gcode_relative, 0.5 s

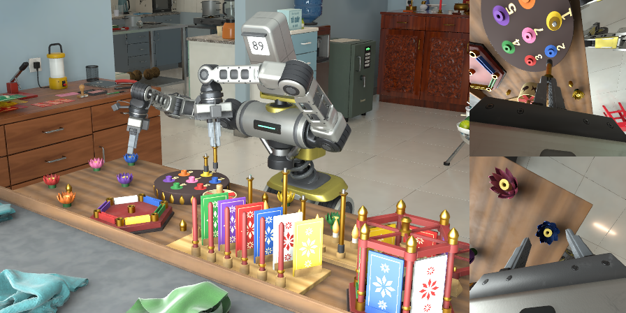R 327 -453 66, 14 -15 -98, -73 -68 0, 70. L 343 -13 169, 11 18 -98, -86 51 0, 6. Base. Camera 1665 1307 680, -70 -66 -29, -68 73 -1

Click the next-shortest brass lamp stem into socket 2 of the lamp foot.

T2 G91 G1 X-5.2 Y-7.2 Z-10.5 A0.3 B-0.1 C-0.7 S0.5
